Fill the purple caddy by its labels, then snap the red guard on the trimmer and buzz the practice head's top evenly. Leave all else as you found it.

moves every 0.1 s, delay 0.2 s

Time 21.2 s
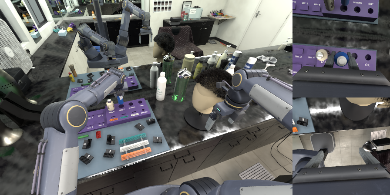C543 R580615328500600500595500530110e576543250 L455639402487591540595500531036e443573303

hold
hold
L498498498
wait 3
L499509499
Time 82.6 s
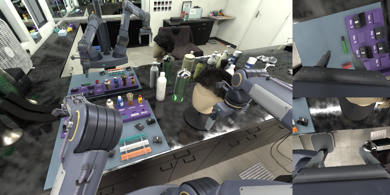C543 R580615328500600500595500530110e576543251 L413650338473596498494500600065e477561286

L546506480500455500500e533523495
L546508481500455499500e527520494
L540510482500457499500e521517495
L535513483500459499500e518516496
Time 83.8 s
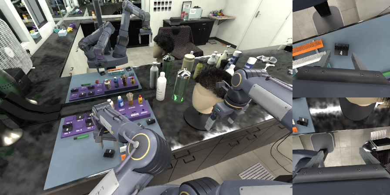C543 R580615328500600500595500530110e575543251 L452661322498596474400500508065e503580282

L498511497
L499513497
L499513496
L499513495
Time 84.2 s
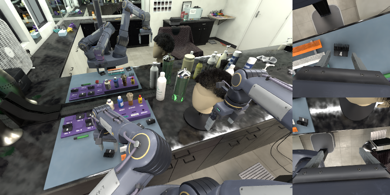C543 R580615328500600500595500530110e575543251 L452664321498597474400500508065e503580283

L499511495
L499506497
hold
hold
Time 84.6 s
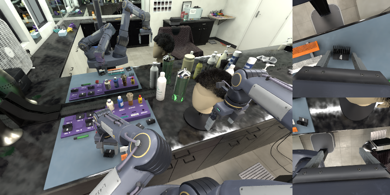C543 R580615328500600500595500530110e575543251 L452669320498597474400500508065e503582284

L499499499500500500481
hold
hold
hold
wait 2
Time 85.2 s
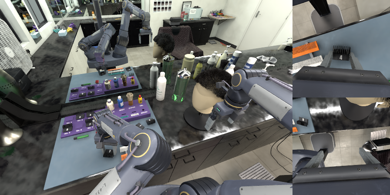C543 R580615328500600500595500530110e575543251 L451669320498597474400500508050e503582284

L500500499500500500495
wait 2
L499488500501505500500e502497495
L497478503501512500500
L492476513500524500500
L486479523500536500500
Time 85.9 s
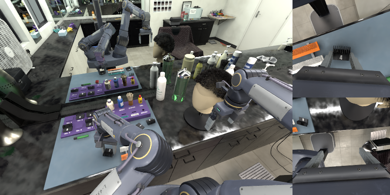C543 R580615328500600500595500530110e575543251 L451666320497597475401500513049e504582283

L481482532500542500500
L479486538500544500500e484493511
L479489542500545500500e482495514
L479491543500544500500e479494514
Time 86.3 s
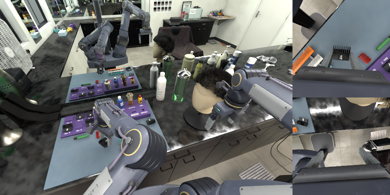C543 R580615328500600500595500530110e575543251 L445657332484597480422500563049e499576283

L478492544501544500500e475493515
L478494546501545500500e472494516
L479496545501544500500e469495517
L479498545500544500500e467496516
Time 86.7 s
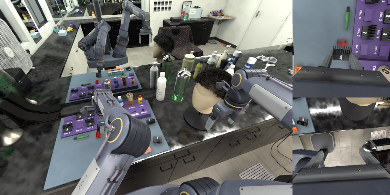C543 R580615328500600500595500530110e575543251 L435654352475597494479500598049e490574290

L480499544500545500500e463498518
L481501543501545500500e461500517
L483504542501544499500e459504517
L485507538501544499500e458507517
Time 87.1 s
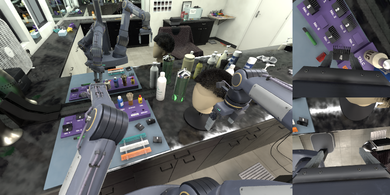C543 R580615328500600500595500530110e576543251 L427653372477597511544501590049e475572297

L488511530501540500500
L491514521501534500500
L496515510500523500500
L499515503500513500500
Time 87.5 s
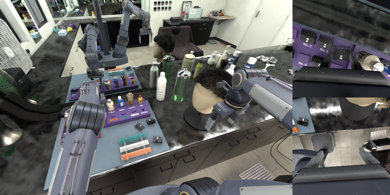C543 R580615328500600500595500530110e576543251 L421657387488597523588500547049e458575304

L500510500
L500503499
L500499498500500499500
L500499498
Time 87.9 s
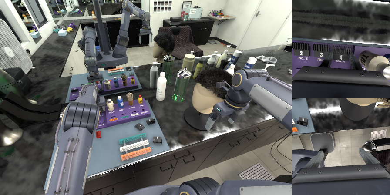C543 R580615328500600500595500530110e576543251 L420663389492597525595501531049e452578306

hold
L500500499
L500502499501500501500
L499504499502500501500
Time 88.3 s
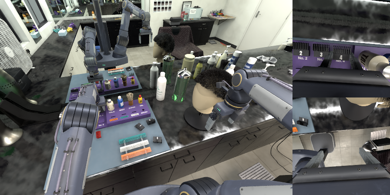C543 R580615328500600500595500530110e576543251 L420663389492597524595500531049e451578306

L499504498
L500503499
L500503499
L500504499
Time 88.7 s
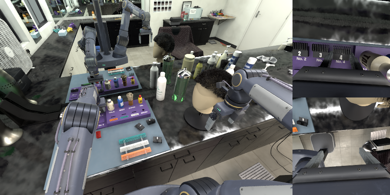C543 R580615328500600500595500530110e576543251 L420664389491596526595500531049e452578306

L499504499
L499503499
hold
hold
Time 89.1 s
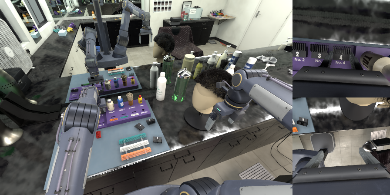C543 R580615328500600500595500530110e576543251 L420666389491596526595500531049e452579307

L500501498500500500510
L500501498500500500505
hold
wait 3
L500491497
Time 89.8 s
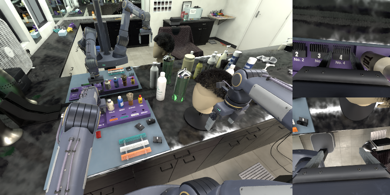C543 R580615328500600500595500530110e576543251 L420667389491596526595500531054e452579307

L501477493
L503462491
L506449492
L511444491500495500510e513478483
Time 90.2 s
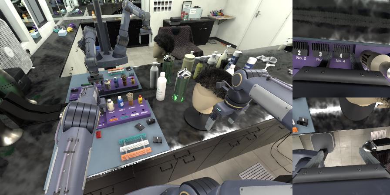C543 R580615328500600500595500530110e576543250 L421663388491596526595500531054e452576305

L518445490500486500500e523483483
L528449489500477500500
L537454487500467500500
L542464485499461500500
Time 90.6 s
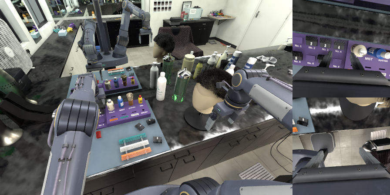C543 R580615328500600500595500530110e576543251 L426640384489596525592500539058e458566297

L546473484499458500500
L548483484500455500500
L548492483500455499500
L548500483500456499500
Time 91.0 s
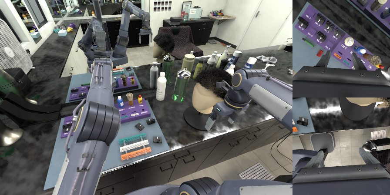C543 R580615328500600500595500530110e576543251 L444623379477596515557500582064e473566293

L548507483500456499500
L549516483500455499500e515528510
L549525483500456499500
L546536484500459500500
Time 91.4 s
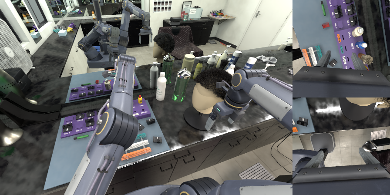C543 R580615328500600500595500530110e575543251 L466623372473596498493500600064e482575295

L537543486500464500500
L528548489501473499500
L519551491501485499500
L510547493500493499500
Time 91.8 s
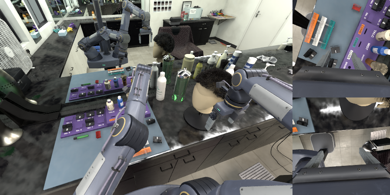C543 R580615328500600500595500530110e575543251 L486637366479596483437500577064e489586298

L503538495
L499524497e508511499
L499511498
hold
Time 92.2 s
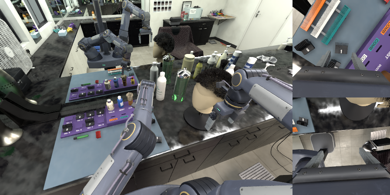C543 R580615328500600500595500530110e575543251 L491658363483596480426500567064e494593297

hold
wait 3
L499498498
hold
L499499499
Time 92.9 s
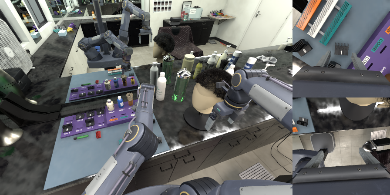C543 R580616328500600500595500530110e575543251 L491661363483597480426501567064e496595297

hold
hold
L498505498501500501500
L497511497
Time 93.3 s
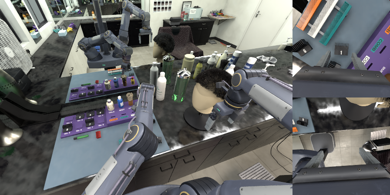C543 R580616328500600500595500530110e575543251 L491661363483597480426501567064e496594297

L497513496
L497513496
L497512496
L497510496
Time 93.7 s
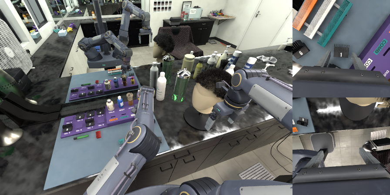C543 R580616328500600500595500530110e575543251 L490666362482597481426499567064e497596296

L498506498
L499502499
hold
L499499498500500500481
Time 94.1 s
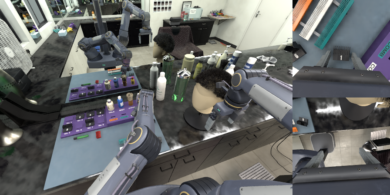C543 R580616328500600500595500530110e575543251 L490670362482597481426499567064e498597296

hold
hold
hold
hold
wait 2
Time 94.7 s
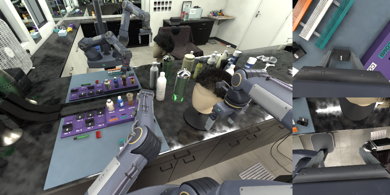C543 R580616328500600500595500530110e575543251 L490670362482597481426499567050e498597296

hold
L497485500500504500500
L491470500500510500500
L474463502500519499500
L456465504500527500500
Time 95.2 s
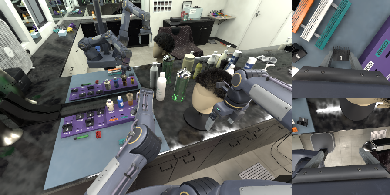C543 R580616328500600500595500530110e575543251 L489666362481596482429499571050e498596296

L445472505500530500500e489475495
L439478506500530500500
L438484506500529501500
L437487506500529501500
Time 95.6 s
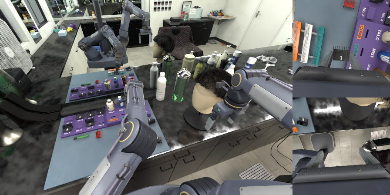C543 R580615328500600500595500530110e575543251 L469652364476597490462500592050e494584293

L436490506500528500500
L435492506500528500500
L437494506500527500500e466485506
L437495507500527500500
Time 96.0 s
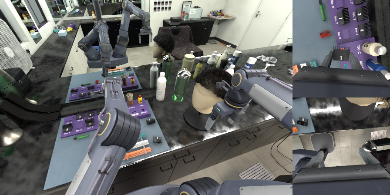C543 R580615328500600500595500530110e575543251 L442647367475597501504500600050e483573294

L436498507500528500500
L438501506501528500500
L437502506501528501500
L438505506500529501500
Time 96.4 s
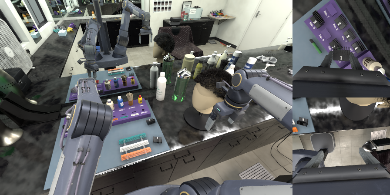C543 R580615328500600500595500530110e576543251 L414646370477597511544500590050e465567297

L438510506500530500500e444508507
L442514506501530500500e445514506
L451520504501530500500e449518505
L461524503500527500500
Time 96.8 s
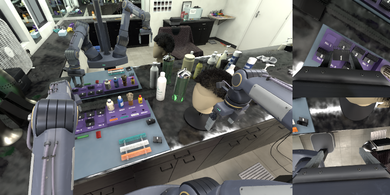C543 R580615328500600500595500530110e576543251 L387650373484597520578500563050e442568299

L477526502500519500500
L492523500501510500500
L499512499501505501500
hold
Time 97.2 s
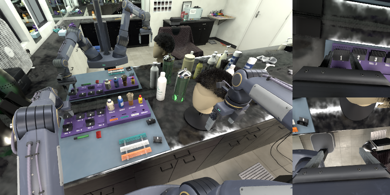C543 R580615328500600500595500530110e576543251 L373660374492597524594500533050e423576301

L501500499500500500500
hold
hold
hold
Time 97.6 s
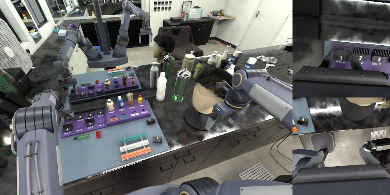C543 R580615328500600500595500530110e576543251 L373663374492596525595500531050e422577301

hold
L501499499
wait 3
L500502499
L500504498
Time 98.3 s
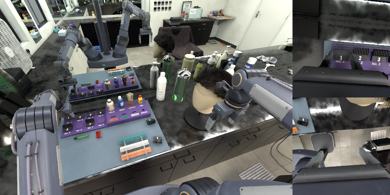C543 R580615328500600500595500530110e576543251 L373663374492596525595500531050e422577301

L500504498
L500503499
L500503499
L500503499
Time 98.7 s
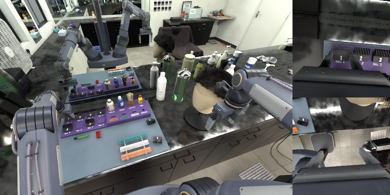C543 R580615328500600500595500530110e576543251 L373664374492596525595500531050e422577302

L500504499
L500504499499500500500
hold
hold
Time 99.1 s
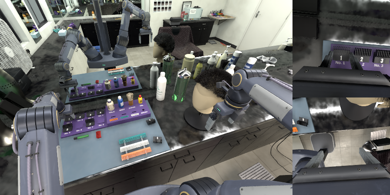C543 R580615328500600500595500530110e576543251 L373666374492596525595500531050e422578302

L500500498500500500510
L500500498500500500505
hold
L500499499
hold
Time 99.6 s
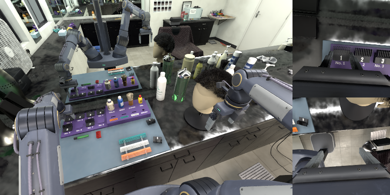C543 R580615328500600500595500530110e576543251 L373667374492597524595500531055e422579302

hold
L500497499
L501486496
L502475492499498499500
